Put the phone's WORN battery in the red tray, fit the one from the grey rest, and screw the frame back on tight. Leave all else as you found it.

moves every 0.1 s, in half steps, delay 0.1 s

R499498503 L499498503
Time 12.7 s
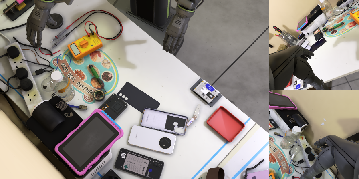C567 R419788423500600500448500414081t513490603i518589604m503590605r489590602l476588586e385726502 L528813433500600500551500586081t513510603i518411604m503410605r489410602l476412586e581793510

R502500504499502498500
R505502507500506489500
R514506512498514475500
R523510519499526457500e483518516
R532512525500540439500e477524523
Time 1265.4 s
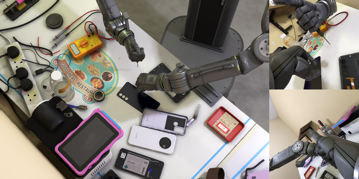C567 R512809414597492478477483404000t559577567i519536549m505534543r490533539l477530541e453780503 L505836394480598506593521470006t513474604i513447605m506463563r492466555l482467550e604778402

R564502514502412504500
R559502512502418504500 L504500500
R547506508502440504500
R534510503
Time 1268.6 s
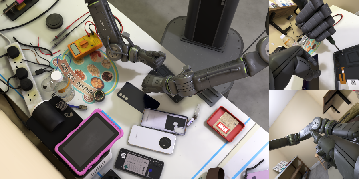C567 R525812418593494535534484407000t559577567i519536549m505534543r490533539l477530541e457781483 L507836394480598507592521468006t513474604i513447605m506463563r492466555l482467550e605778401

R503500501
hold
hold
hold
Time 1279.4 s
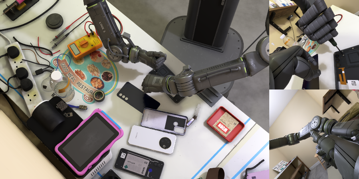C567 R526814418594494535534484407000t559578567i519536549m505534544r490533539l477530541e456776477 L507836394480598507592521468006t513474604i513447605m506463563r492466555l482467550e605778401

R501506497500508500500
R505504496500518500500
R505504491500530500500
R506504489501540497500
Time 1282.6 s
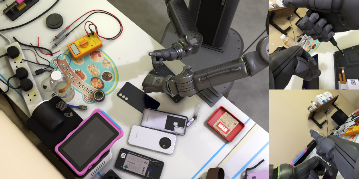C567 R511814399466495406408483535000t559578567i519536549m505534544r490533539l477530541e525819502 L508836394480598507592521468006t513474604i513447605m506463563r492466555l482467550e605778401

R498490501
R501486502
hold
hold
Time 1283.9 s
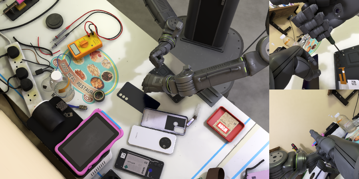C567 R522811401546492412412483456000t559578567i519536549m505534543r490533539l477530541e485809514 L507836394480598507592521468006t513474604i513447605m506463563r492466555l482467550e605778401

R523504540503368503500
R508506544503370503500
R496508547504370505500
R489508550504368505500
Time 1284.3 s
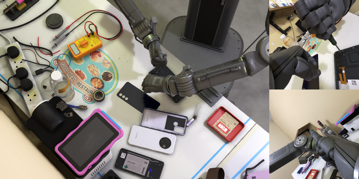C567 R528811409594491468466481408000t559578567i519536549m505534543r490533539l477530541e457786496 L507836394480598507592521468006t513474604i513447605m506463563r492466555l482467550e605778401

R486510549505372507500
R487510536506406508500
hold
R498504510502480504500
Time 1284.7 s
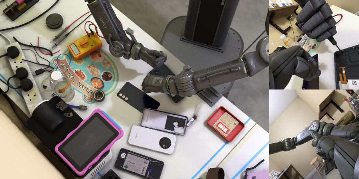C567 R526813418595493530529483406000t559578567i519536549m505534543r490533539l477530541e455776479 L507836394480598507592521468006t513474604i513447605m506463563r492466555l482467550e605778401

R502504506
hold
R503504501
hold
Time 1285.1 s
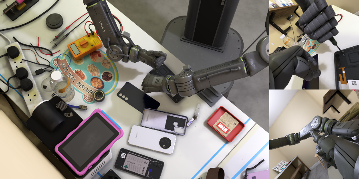C567 R526813418593494535534484407000t559578567i519536549m505534543r490533539l477530541e456776478 L507836394480598507592521468006t513474604i513447605m506463563r492466555l482467550e605778401

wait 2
R502500499
hold
R502502499
R500504500500502500500
R501506497500510500500
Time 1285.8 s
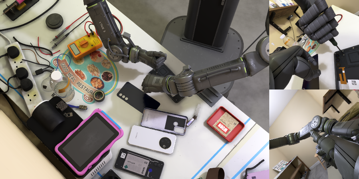C567 R526814418593494535534484407000t559578567i519536549m505534544r490533539l477530541e456776478 L507836394480598507592521468006t513474604i513447605m506463563r492466555l482467550e605778401

R502504495500518500500
R505504491500530500500
R506504489499538498500
R505504487499544498500
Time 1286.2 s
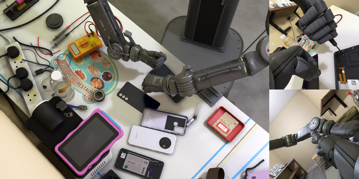C567 R526814417597495524523484404000t559578567i519536549m505534544r490533539l477530541e455778482 L507836394480598507592521468006t513474604i513447605m506463563r492466555l482467550e605778401

R505502487501546497500
R505502487501548497500
R503502486501548497500
R503502486501548497500e512534549
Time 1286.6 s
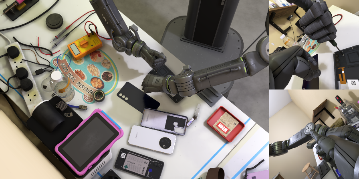C567 R527814413600495497496483402000t559578567i519536549m505534543r490533539l477530541e455782491 L507836394480598507592521468006t513474604i513447605m506463563r492466555l482467550e605778401

R501502487501548497500e518538549
R501502487499548498500
R501504487500548500500
R499504487502550499500
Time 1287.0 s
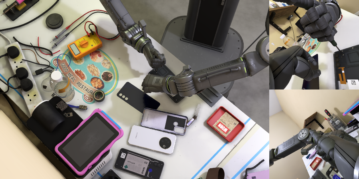C567 R527814410595494470469483406000t559578567i519536549m505534543r490533539l477530541e459788500 L507836394480598507592521468006t513474604i513447605m506463563r492466555l482467550e605778401

R496502486501552497500
R496502486501554497500
R494502485499556498500
R492502486499560498500e598572552
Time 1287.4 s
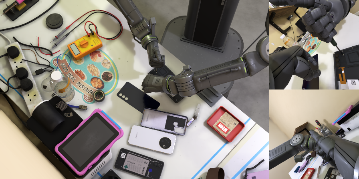C567 R526814406582494443443483420000t559578567i519536549m505534543r490533539l477530541e470800510 L507836394480598507592521468006t513474604i513447605m506463563r492466555l482467550e605778401

R488502488499564498500
R486502486501566497500
R484502487502566499500
R485504489502566499500
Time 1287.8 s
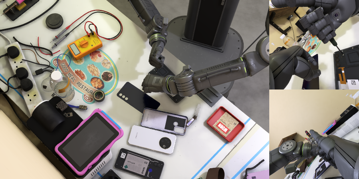C567 R523814402556494418418483445000t559578567i519536549m505534543r490533539l477530541e488810516 L507836394480598507592521468006t513474604i513447605m506463563r492466555l482467550e605778401

R484504492502568499500
R482504494501568497500
R481504495501566497500e605526471
R481504497501566497500e590520460
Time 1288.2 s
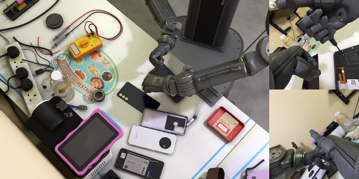C567 R518814400521494402403483480000t559578567i519536549m505534544r490533539l477530541e507817515 L507836394480598507592521468006t513474604i513447605m506463563r492466555l482467550e605778401

R480502498501566497500e586514451
R481502501499562498500
R484502503499556498500
R486502504500548500500
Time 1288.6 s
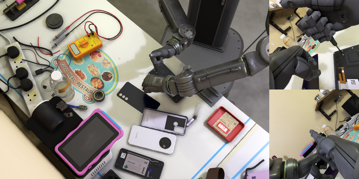C567 R514814399484494401403483516000t559578567i519536549m505534544r490533539l477530541e520819507 L507836394480598507592521468006t513474604i513447605m506463563r492466555l482467550e605778401

R489502505500538500500e539500458
R493498503499526498500e518500471
R496494502
R499490503
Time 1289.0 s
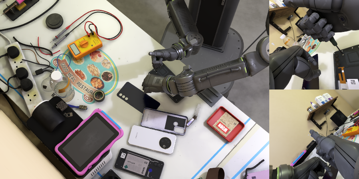C567 R511814399465494407408483536000t559578567i519536549m505534544r490533539l477530541e525819501 L508836394480598507592521468006t513474604i513447605m506463563r492466555l482467550e605778401

R501488502
R501490502500500500500
hold
hold
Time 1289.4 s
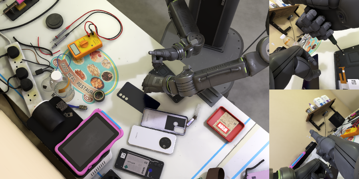C567 R511812399463494407409484537000t559578567i519536549m505534543r490533539l477530541e526819501 L508836394480598507592521468006t513474604i513447605m506463563r492466555l482467550e605778401

hold
R513498501500458500500
R529496501500414500500
R541496509500382500500e329478585
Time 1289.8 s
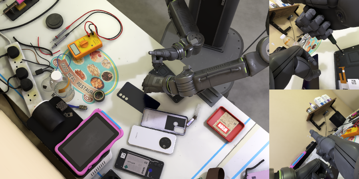C567 R512812399475494403405484526000t559578567i519536549m505534543r490533539l477530541e519819507 L508836394480598507592521468006t513474604i513447605m506463563r492466555l482467550e605778401

R542496517500372500500e299454565
R543498525500370500500e287430535
R538498529500368500500e288404496
R534500535500368500500e291376451
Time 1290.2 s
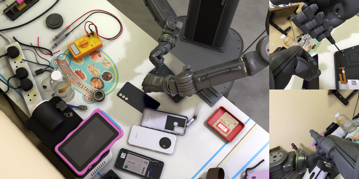C567 R522811401546493412412483455000t559578567i519536549m505534543r490533539l477530541e485809514 L507836394480598507592521468006t513474604i513447605m506463563r492466555l482467550e605778401

R523504540503370501500e307352403
R510506544503372503500
R496508547504370505500
R488508548502368506500
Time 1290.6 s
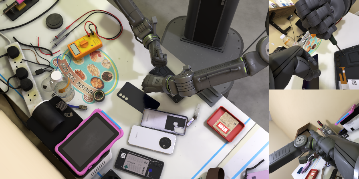C567 R528811409594491467466482408000t559578567i519536549m505534543r490533539l477530541e457786496 L507836394480598507592521468006t513474604i513447605m506463563r492466555l482467550e605778401

R485510547505372507500
R487508536505406507500
R493506520
R498504510502480504500
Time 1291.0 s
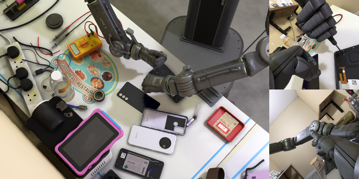C567 R526813418595493530529483406000t559578567i519536549m505534543r490533539l477530541e455776479 L507836394480598507592521468006t513474604i513447605m506463563r492466555l482467550e605778401

R502504504
hold
R503504501
hold
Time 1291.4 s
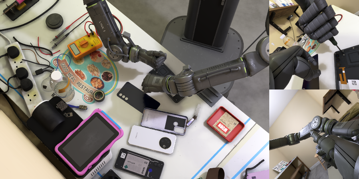C567 R526813418594494535533484407000t559578567i519536549m505534543r490533539l477530541e456776478 L507836394480598507592521468006t513474604i513447605m506463563r492466555l482467550e605778401

hold
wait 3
R500502500
R499504498
R501504497500508500500
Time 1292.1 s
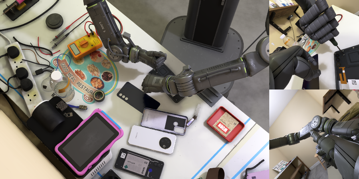C567 R526814418594494535534484407000t559578567i519536549m505534544r490533539l477530541e456776477 L507836394480598507592521468006t513474604i513447605m506463563r492466555l482467550e605778401

R504504494500520500500
R505504491500530500500
R506504489500538500500
R505502487502544499500
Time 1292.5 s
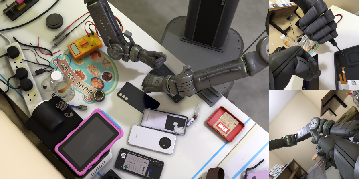C567 R526814417597495524523483404000t559578567i519536549m505534544r490533539l477530541e455777482 L507836394480598507592521468006t513474604i513447605m506463563r492466555l482467550e605778401

R505502487501546497500
R503502486501548497500
R503502486499548498500
R503504486500548500500
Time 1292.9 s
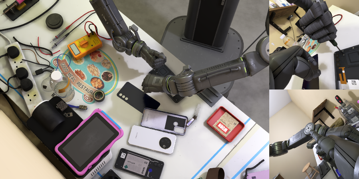C567 R527814413600494497496484401000t559578567i519536549m505534544r490533539l477530541e455781491 L507836394480598507592521468006t513474604i513447605m506463563r492466555l482467550e605778401

R503504486500548500500
R501502487500548500500
R498502486499548498500e534550551
R496502486499548498500
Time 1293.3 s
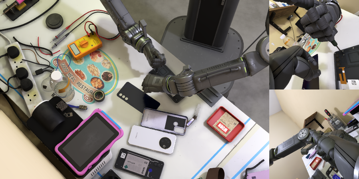C567 R527814410595495469469483406000t559578567i519536549m505534544r490533539l477530541e459789500 L507836394480598507592521468006t513474604i513447605m506463563r492466555l482467550e605778401

R496502486499550498500
R496502486499554498500
R494502485499558498500
R491502484500560500500
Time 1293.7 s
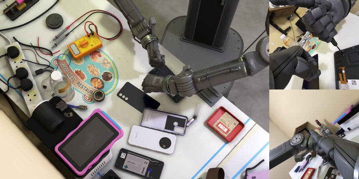C567 R526814406582494443443483420000t559578567i519536549m505534543r490533539l477530541e470800510 L507836394480598507592521468006t513474604i513447605m506463563r492466555l482467550e605778401

R488502486502564499500e609568543
R486502486501566497500e613562531
R484502487499566498500
R483504490500566500500
